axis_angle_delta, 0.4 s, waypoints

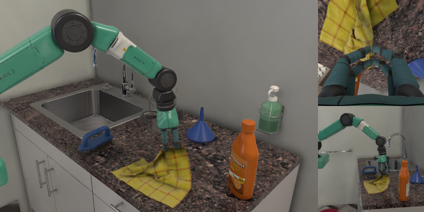R 646 -219 100, 10 -9 -99, 63 78 0, 0, tips 18 -6 145, 18 10 145, -18 9 146, -18 -5 143. Camera 8 -855 636, 62 68 -39, 74 -67 1

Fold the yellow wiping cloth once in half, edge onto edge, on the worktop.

position: 0.2 0.3 0.0; rotation: -0.16 -0.35 0.92 0.9; thumb: 0.0 0.8 -0.4; index: 0.0 -0.8 -0.3; middle: 0.0 -0.6 -0.2; ring: 0.0 0.8 -0.4
